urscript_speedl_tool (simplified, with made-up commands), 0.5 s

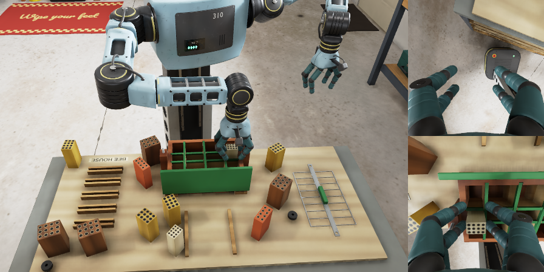R 87 704 705, 0 100 -1, -100 0 -6, 29, tips 19 -23 131, 19 22 131, -19 23 131, -19 -23 131. L 396 644 971, 0 100 0, -93 0 -36, 59, tips 19 38 131, 19 -38 131, -19 -38 131, -19 38 131. Base. Camera 1681, 0 67 74, 100 0 0

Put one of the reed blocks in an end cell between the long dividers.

right: speedl(in_tool([0.001, 0.000, -0.045, 0.00, 0.00, 0.00]), a=5)
right: rq_move(159)
right: set_thumb([0.000, -0.007, 0.000])
right: set_index([0.000, 0.007, 0.000])
right: set_middle([0.000, 0.017, 0.001])
right: set_ring([0.000, -0.018, 0.002])
left: speedl(in_tool([0.000, 0.000, 0.000, 0.00, 0.00, 0.00]), a=5)
left: rq_move(118)
left: set_thumb([0.000, 0.000, 0.000])
left: set_index([0.000, 0.000, 0.000])
left: set_middle([0.000, 0.000, 0.000])
left: set_ring([0.000, 0.000, 0.000])
set_base([0.000, 0.000, 0.000])
